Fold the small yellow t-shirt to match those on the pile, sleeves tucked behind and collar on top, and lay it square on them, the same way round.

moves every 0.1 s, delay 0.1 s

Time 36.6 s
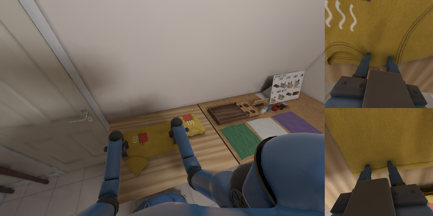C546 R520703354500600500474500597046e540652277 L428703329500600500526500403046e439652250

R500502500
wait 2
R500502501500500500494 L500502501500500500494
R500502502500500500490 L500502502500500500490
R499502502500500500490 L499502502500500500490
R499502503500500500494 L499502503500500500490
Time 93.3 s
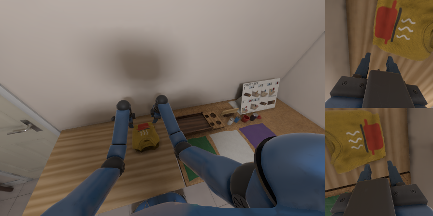C546 R480669380472595510476483596046e526638304 L437669368496599517525517405046e441636283

R524488481507501496500 L487488472505500502500
R525487481506502496500 L487488471505500502500
R526488480506502496500 L487488471505500501500
R525489481506501496500 L487489471505500501500
R524491481506501496500 L487490472505500502500
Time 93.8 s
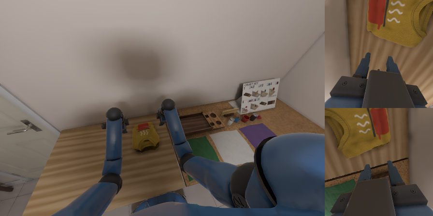C546 R495661368480595524478471593046e533647289 L429661351493596528524529407046e439647265

R524492482506501496500 L488491474504500502500
R523493483506502496500 L488493475504500501500
R521493485505501496500 L490494476504500501500
R519495486505501497500 L490495478504500501500
R516497488504501497500 L491497481503500501500
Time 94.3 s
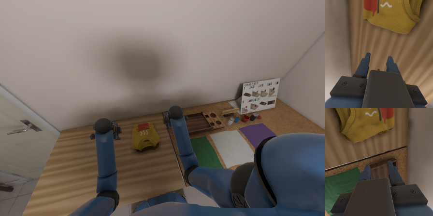C546 R508657359487593535477463590046e538652278 L423657337491593536523537410046e438652252

R513498490503501498500 L493498485502500501500
R508499494502501499500 L496499492
L499500498501500500500
hold
hold
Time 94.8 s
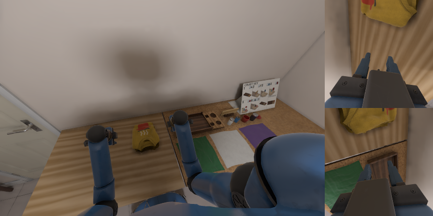C546 R513656355490591540478459588046e539653274 L421656332490591539523541411046e438653248

hold
hold
hold
hold
hold
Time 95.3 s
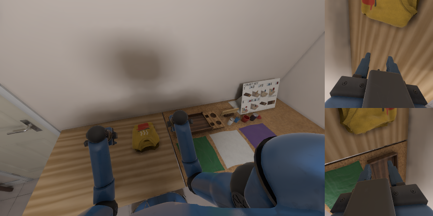C546 R513656355490591539478459589046e539653274 L421656332490591539523541412046e438653248

hold
hold
hold
hold
hold
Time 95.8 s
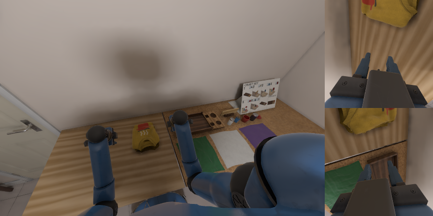C546 R513656355490591539478459589046e539653274 L421656332490591539523541412046e438653248

hold
hold
hold
hold
hold
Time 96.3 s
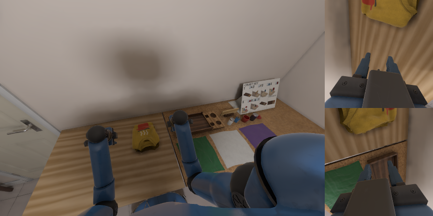C546 R513656355490591539478459589046e539653274 L421656332490591539523541412046e438653248

done
